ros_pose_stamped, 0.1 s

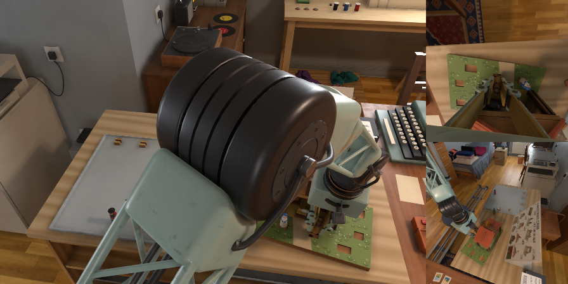R 783 -468 64, 19 5 -98, 18 98 8, 19. Base. Camera 185 -286 888, 73 13 -67, 16 -99 -2
pose: {position: {x: 0.7830, y: -0.4676, z: 0.0640}, orientation: {x: 0.094, y: 0.991, z: 0.034, w: 0.091}}
gripper: {position: 0.0192}
base: {forward: 0.0000, left: 0.0000, turn_left: 0.000}

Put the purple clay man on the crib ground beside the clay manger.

pose: {position: {x: 0.7825, y: -0.4685, z: 0.0599}, orientation: {x: 0.095, y: 0.991, z: 0.035, w: 0.087}}
gripper: {position: 0.0000}
base: {forward: 0.0000, left: -0.0001, turn_left: 0.000}
